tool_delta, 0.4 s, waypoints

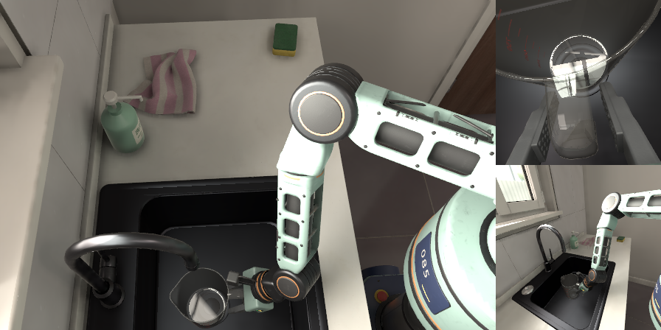R -32 1105 232, -60 80 -4, -7 0 100, 42. Camera 1809, 1 88 47, 100 -1 0

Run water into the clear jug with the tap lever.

R522506435501500498504
